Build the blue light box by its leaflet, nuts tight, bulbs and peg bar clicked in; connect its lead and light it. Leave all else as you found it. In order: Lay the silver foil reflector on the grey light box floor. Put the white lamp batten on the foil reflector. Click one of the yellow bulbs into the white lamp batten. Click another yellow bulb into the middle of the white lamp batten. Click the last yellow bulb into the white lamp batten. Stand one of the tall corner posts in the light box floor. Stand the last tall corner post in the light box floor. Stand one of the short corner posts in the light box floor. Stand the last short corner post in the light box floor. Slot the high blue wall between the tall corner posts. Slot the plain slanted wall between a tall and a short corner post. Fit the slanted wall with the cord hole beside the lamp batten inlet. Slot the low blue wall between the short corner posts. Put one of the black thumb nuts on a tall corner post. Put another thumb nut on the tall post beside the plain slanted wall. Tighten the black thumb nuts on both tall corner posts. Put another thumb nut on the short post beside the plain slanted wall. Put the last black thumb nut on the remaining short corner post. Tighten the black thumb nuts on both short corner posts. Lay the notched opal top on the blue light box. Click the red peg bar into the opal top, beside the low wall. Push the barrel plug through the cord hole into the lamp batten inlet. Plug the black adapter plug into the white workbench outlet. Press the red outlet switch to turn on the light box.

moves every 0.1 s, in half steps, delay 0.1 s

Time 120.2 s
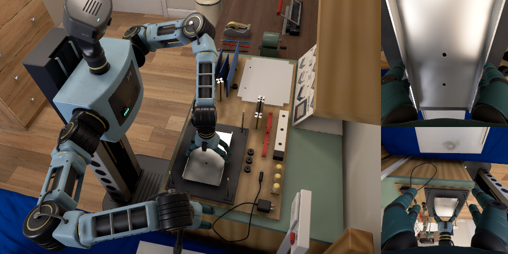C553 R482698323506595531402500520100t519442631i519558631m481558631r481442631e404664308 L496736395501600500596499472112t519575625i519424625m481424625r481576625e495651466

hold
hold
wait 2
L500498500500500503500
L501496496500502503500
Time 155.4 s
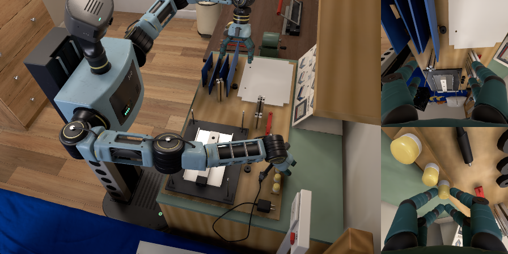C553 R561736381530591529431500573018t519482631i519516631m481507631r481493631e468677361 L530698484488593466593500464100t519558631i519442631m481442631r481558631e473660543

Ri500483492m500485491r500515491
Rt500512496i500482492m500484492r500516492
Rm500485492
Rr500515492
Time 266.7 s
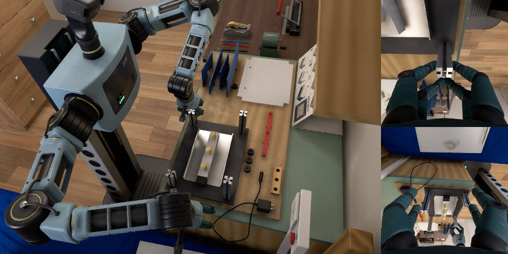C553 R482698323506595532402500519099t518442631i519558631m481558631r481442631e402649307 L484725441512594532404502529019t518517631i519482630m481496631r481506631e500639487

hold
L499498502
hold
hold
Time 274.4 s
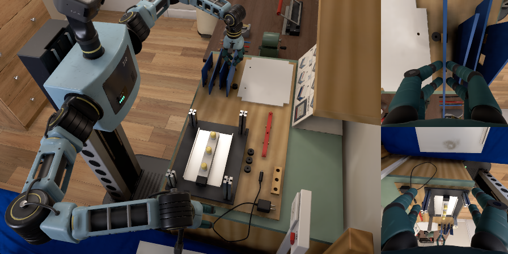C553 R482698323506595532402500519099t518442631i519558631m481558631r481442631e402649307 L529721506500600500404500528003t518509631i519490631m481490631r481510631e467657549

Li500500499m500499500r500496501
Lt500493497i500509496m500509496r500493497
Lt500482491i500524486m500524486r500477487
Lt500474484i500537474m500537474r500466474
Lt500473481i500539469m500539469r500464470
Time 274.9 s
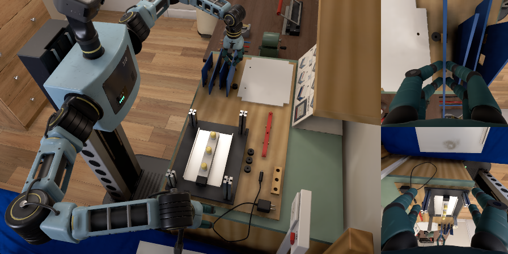C553 R482698323506595532402500519099t518442631i519558631m481558631r481442631e402649307 L529721506500600500404500528000t518507631i519492631m481492631r481507631e467657549

Lt500473482r500464471
Lm500538470
Lt501474483
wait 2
L497468500
L497436500
L498400499
L497378500
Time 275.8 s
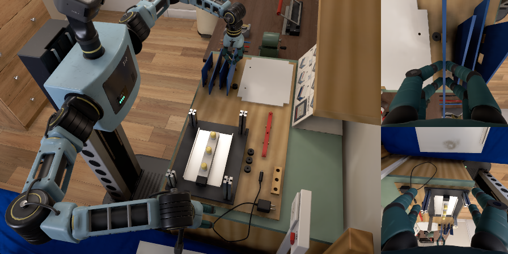C553 R482698323506595532402500519099t518442631i519558631m481558631r481442631e402649307 L529717506500600500404500528000t519506630i519492631m481492631r481507630e466656549

L498366499e509472492
L498362493e514464489
L497368472e524452481
L493380448
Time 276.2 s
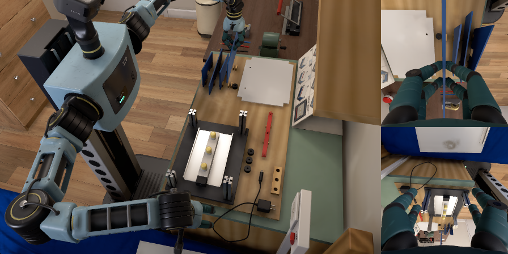C553 R482698323506595532402500519099t518442631i519558631m481558631r481442631e402649307 L529697506501600500404501528000t519506630i519492631m481492631r481507630e467653549

L491408416
L489438390
L490466373
L488484366e553450438
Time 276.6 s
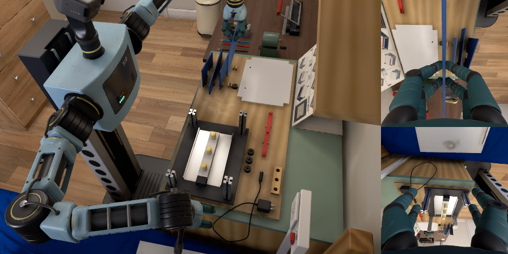C553 R482698323506595531402500519099t518442631i519558631m481558631r481442631e402649307 L529680494500600500404500528000t519506630i519492631m481492631r481507630e473644543

L488494363t500475484e554452431
L486498362e552454424
L486500362e551458415
L486500362
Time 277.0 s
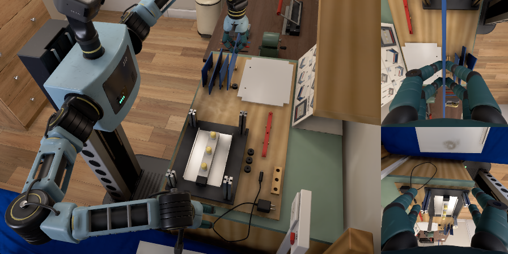C553 R482698323506595531402500519099t518442631i519558631m481558631r481442631e402649307 L527678472500600501404500528000t519506630i519492631m481492631r481507630e482636532

L487500361
L487500361
L487500361
L488502363e530482388
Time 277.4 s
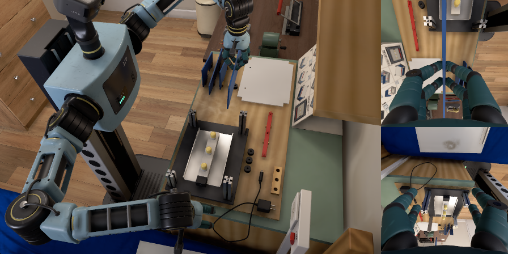C553 R482698323506595531402500519099t518442631i519558631m481558631r481442631e402649307 L525678449500600501404499528000t518506630i519492631m481492631r481507630e490630516

L488500363e522484381
L488500363e516490376
L486500362e508498373
L486500362e501504369
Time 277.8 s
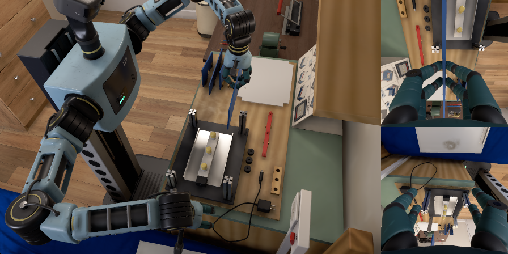C553 R482698323506595531402500519099t518442631i519558631m481558631r481442631e402649307 L524678426499600501404499528000t518506630i519492631m481492631r481507630e494627496

L488500363497500497500e491510366
L488500369
L490502383
L490502402
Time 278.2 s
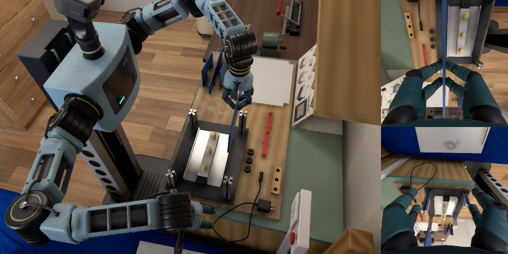C553 R482698323506595531402500519099t518442631i519558631m481558631r481442631e402649307 L522678403499600501404499528000t518506630i519492631m481492631r481507630e494628474

L493512432
L496520463
L499520486
L500512497
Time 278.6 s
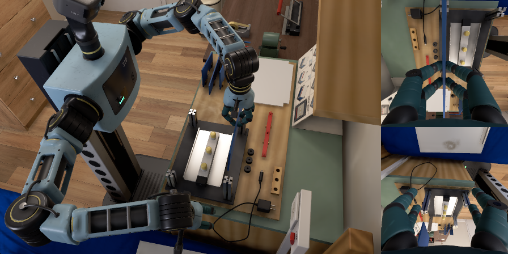C553 R482698322506595532402500519099t518442631i519558631m481558631r481442631e402649307 L520680389500600501404500528000t518506630i519492631m481492631r481507630e490633459

hold
hold
hold
hold
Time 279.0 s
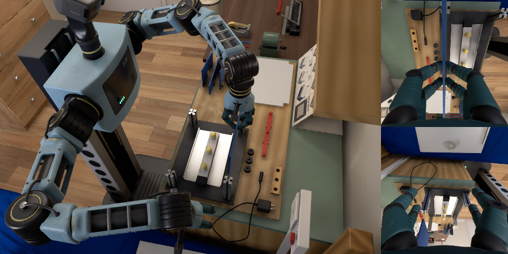C553 R482698323506595532402500519099t518442631i519558631m481558631r481442631e402649307 L521681389500600500404500528000t518506630i519492631m481492631r481507630e490633459

hold
hold
Lt500475485m501538469r501464470
L498498506
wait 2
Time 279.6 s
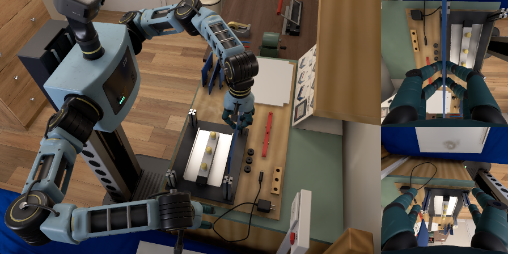C553 R482698323506595532402500519099t518442631i519558631m481558631r481442631e402649307 L521682389500600500404500528000t518506630i519492631m481492631r481507630e490633459

hold
hold
L497510503501502496500
L497520503504502493500
L497524503
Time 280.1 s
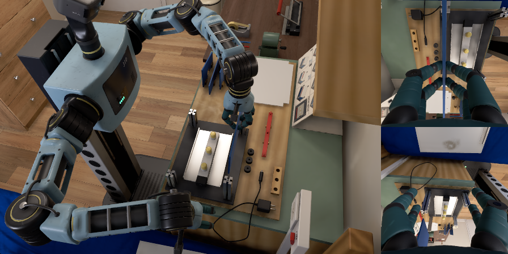C553 R482698323506595532402500519099t518442631i519558631m481558631r481442631e402649307 L521682389501600500404501529000t518506630i519492631m481492631r481507630e490633460

L497520503
L497512503
hold
hold
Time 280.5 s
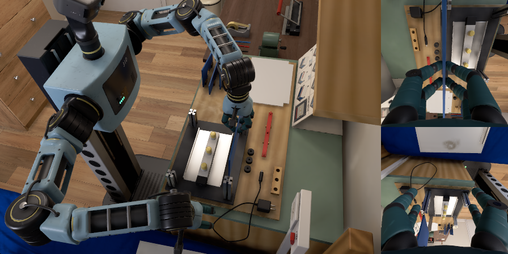C553 R482698323506595532402500519099t518442631i519558631m481558631r481442631e402649307 L521686389504600502404503529000t518506630i519492631m481492631r481506630e491634460

hold
L497500503
L497504503
L497508503501500498500
L497510503
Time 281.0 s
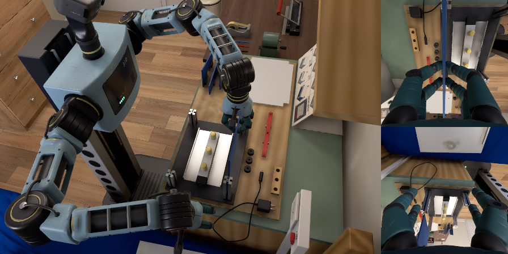C553 R482698323506595532402500519099t518442631i519558631m481558631r481442631e402649307 L521686389503600502404503529000t518506630i519492631m481492631r481506630e491634460

L496510502
L496510499
L496508499498500499500
L497510500497500500500
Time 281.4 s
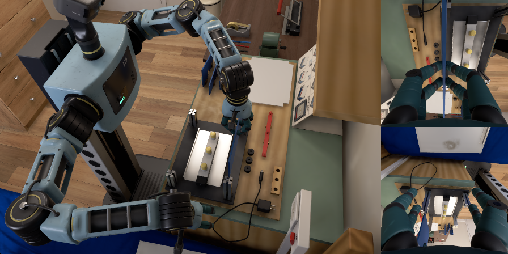C553 R482698323506595532402500519099t518442631i519558631m481558631r481442631e402649307 L520688389504600502404503529000t518506630i519492631m481492631r481506630e491634460

L497510503494500501500t500476486i501539469m501539469r501464470
L498510506
L499510507
L499510507497500500500
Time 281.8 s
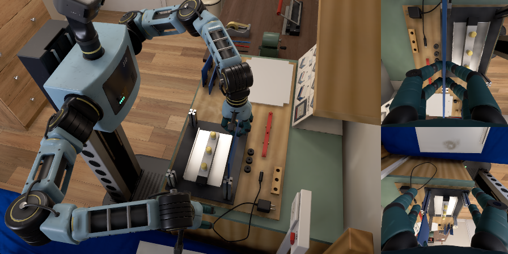C553 R482698323506595532402500519099t518442631i519558631m481558631r481442631e402649307 L520690388504600500404504529000t518507630i519492631m481492631r481507630e492635461

L499512504
L499508504
hold
hold
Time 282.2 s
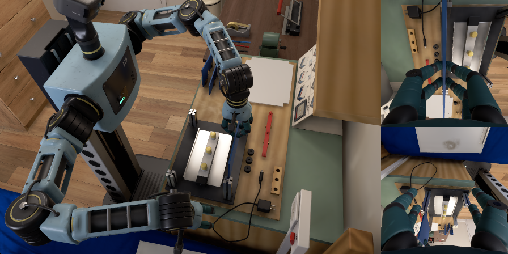C553 R482698323506595532402500519099t518442631i519558631m481558631r481442631e402649307 L520692389504600499404504529000t518507630i519492631m481492631r481507630e493636462

hold
L497518503
L497538503
L499554504
L499558504
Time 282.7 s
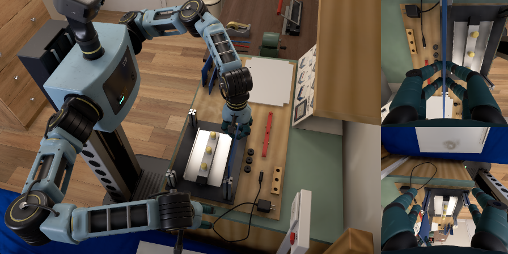C553 R482698323506595532402500519099t518442631i519558631m481558631r481442631e402649307 L521697389504600500404504529000t518507630i519492631m481492631r481507630e494638462

L499560504
L497560503e505524494
L497562503e504524495
L497558503e504524493
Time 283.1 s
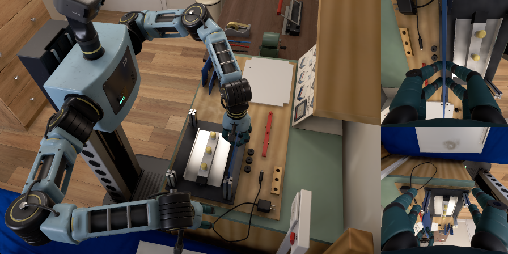C553 R482698323506595532402500519099t518442631i519558631m481558631r481442631e402649307 L521706389504600500404504529000t518507630i519492631m481492631r481507630e495641462

L499552504e505526491
L499542504499502502500e504522493
L499528504
hold
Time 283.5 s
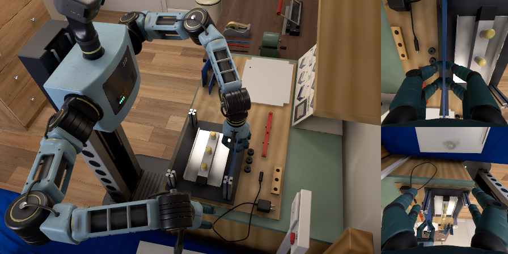C553 R482698323506595532402500519099t518442631i519558631m481558631r481442631e402649307 L521715389503600499404503529000t518507630i519492631m481492631r481507630e495644461

hold
Li501539469m501538469r501463469
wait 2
L499500502
L499504502
L499510502
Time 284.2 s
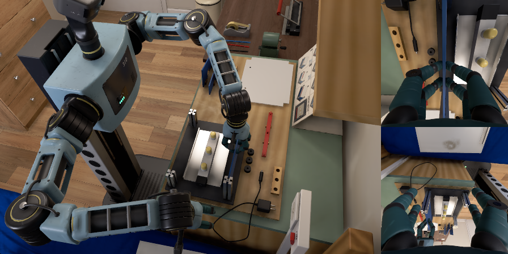C553 R482698323506595532402500519099t518442631i519558631m481558631r481442631e402649307 L521716389503600499405503530000t518507630i519492631m481492631r481507630e495645461

L497512503
L497510503
L497506503
hold
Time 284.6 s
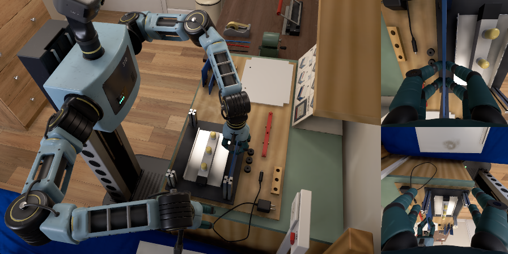C553 R482698323506595532402500519099t518442631i519558631m481558631r481442631e402649307 L521718389503600499405503530000t518506630i519492631m481492631r481507630e495646461

L499498502
hold
hold
hold
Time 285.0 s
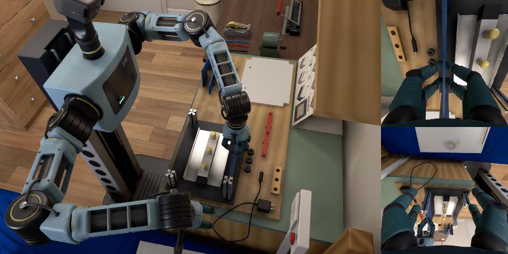C553 R482698323506595532402500519099t518442631i519558631m481558631r481442631e402649307 L521718389503600499405503530000t518506630i519492631m481492631r481507630e495646461

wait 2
L499500504t500483491i501530480m501530480r501472480
Lt500495498i500510496m500510496r500491496
Lt500501500i500499500m500499500r500501500
Lt500503500i500497500m500497500r500503500
Lt500505500i500495500m500495500r500505500
Lt500508500i500493500m500493500r500507500
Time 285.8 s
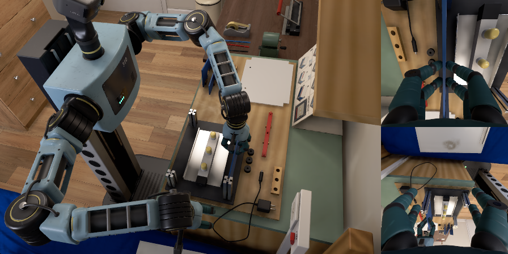C553 R482698323506595532402500519099t518442631i519558631m481558631r481442631e402649307 L521718389503600499405503530004t518510631i519489631m481490631r481510631e496646461

Lt500506500
Li500497500m500497500
hold
hold
hold
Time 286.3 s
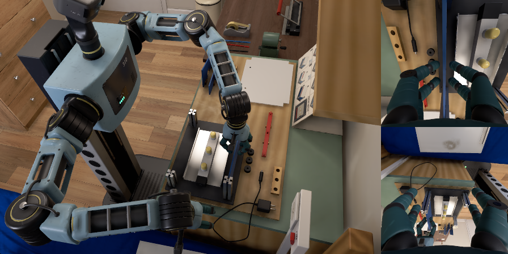C553 R482698323506595532402500519099t518442631i519558631m481558631r481442631e402649307 L521718389503600499405503530017t518516631i519484631m481484631r481516631e496646461

hold
L497468503
L498438506
L496408520
L495402545
L492424579500498500500
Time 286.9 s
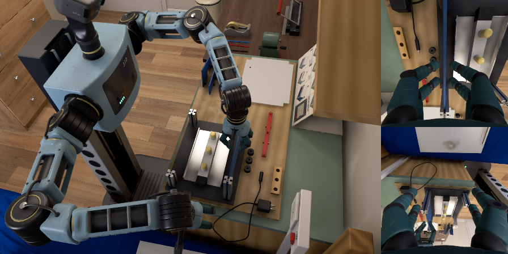C553 R482698323506595532402500519099t518442631i519558631m481558631r481442631e402649307 L521710390503600499405503530017t518516631i519484631m481484631r481516631e495642463

L493454610
L492480630502498501500e512468621
L493492639e506476626
L492498640e497484627
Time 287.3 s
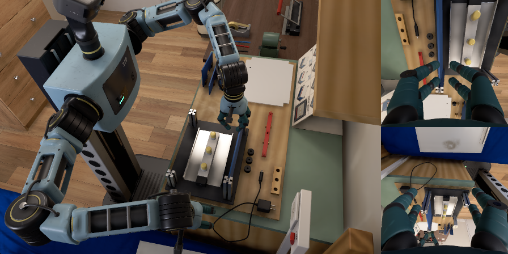C553 R482698323506595532402500519099t518442631i519558631m481558631r481442631e402649307 L520700405504600498404504529017t518516631i519484631m481484631r481516631e497635479

L489500640502498504500e489492628
L489500640e480500626
L490502642e473506622
L490502642503498503500
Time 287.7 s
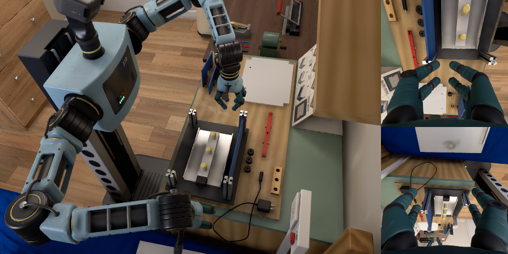C553 R482698323506595532402500519099t518442631i519558631m481558631r481442631e402649307 L519700427503600498404504528017t518516631i519484631m481484631r481516631e496632501

L490502642
L489500640503498503500
L489500640502498504500
L489500640
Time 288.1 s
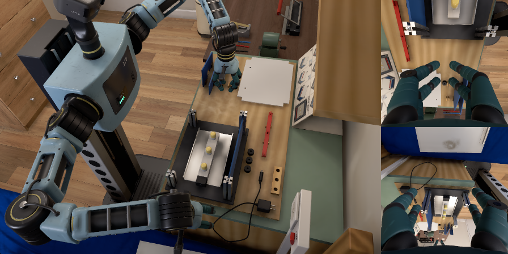C553 R482698323506595532402500519099t518442631i519558631m481558631r481442631e402649307 L517700450503600499404503528017t518516631i519484631m481484631r481516631e489635522

L489502640e426548600
L490502639503498503500e422552589
L491504637e420560579
L490520629
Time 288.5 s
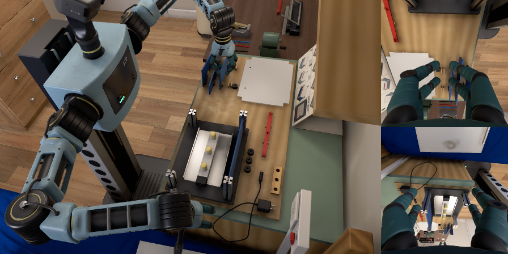C553 R482698323506595532402500519099t518442631i519558631m481558631r481442631e402649307 L516700473502600498404502527017t518516631i519484631m481484631r481516631e477643540

L492538615503498503500
L491562581
L493574546
L498568519
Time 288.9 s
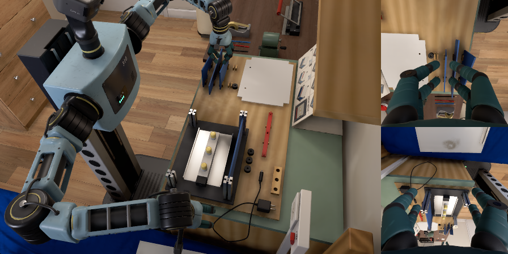C553 R482697323506595532402500519099t518442631i519558631m481558631r481442631e402649307 L515705492501600498403501526017t518516631i519484631m481484631r481516631e464654550

L498554506
L499532502
L496516502
hold
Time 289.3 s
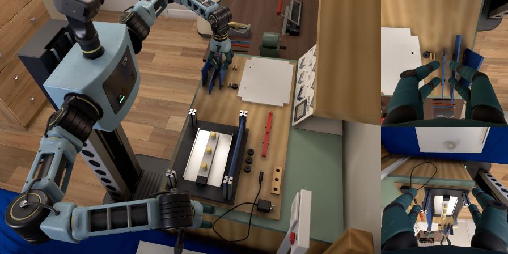C553 R482698323506595532402500519099t518442631i519558631m481558631r481442631e402649307 L515715494500600500403500526017t518516631i519484631m481484631r481516631e463657551

L497502500
hold
hold
hold
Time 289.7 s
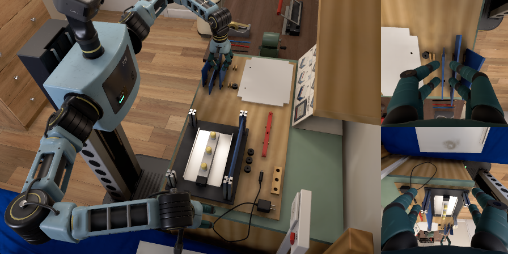C553 R482698323506595532402500519099t518442631i519558631m481558631r481442631e402649307 L515716494501600500403501526017t518516631i519484631m481484631r481516631e463657551

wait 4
L498500499
hold
hold
hold
L505504522500502500500
L513512544
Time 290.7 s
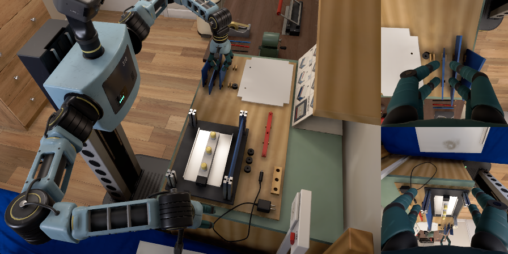C553 R482698323506595532402500519099t518442631i519558631m481558631r481442631e402649307 L515716494501600500403501526017t518516631i519484631m481484631r481516631e463657551

L521520566502504501500
L523528576502504501500
L519540562
L511548543
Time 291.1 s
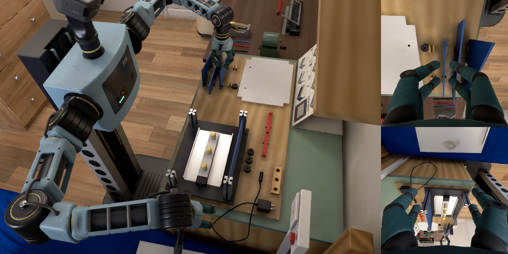C553 R482698323506595532402500519099t518442631i519558631m481558631r481442631e402649307 L518719502500600500404500528017t518516631i519484631m481484631r481516631e460659552

L505548522501502498500
L501540508
L499526504
L499512502
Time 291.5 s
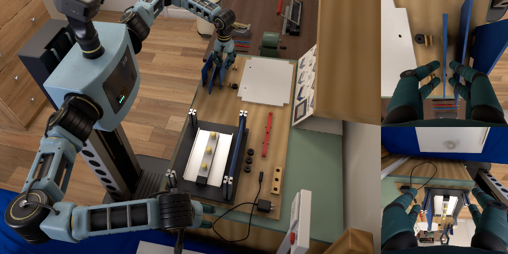C553 R482698323506595532402500519099t518442631i519558631m481558631r481442631e402649307 L520726508500600500404500529017t518516631i519484631m481484631r481516631e459660553

hold
hold
hold
Lt500496500i500506500m500505500r500496500
hold
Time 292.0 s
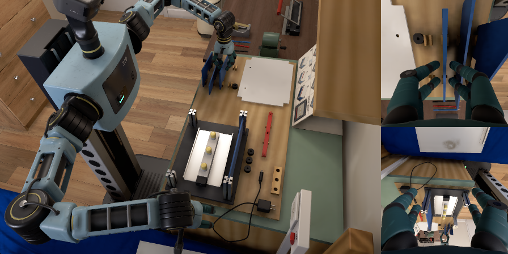C553 R482698323506595532402500519099t518442631i519558631m481558631r481442631e402649307 L520728508500600500404500529016t518516631i519484631m481484631r481516631e459660553

Lt500496500i500506500m500505500r500496500
Lt500496500i500506500m500505500r500496500
Lt500496500i500506500m500505500r500496500
Lt500496500i500505500m500505500r500496500
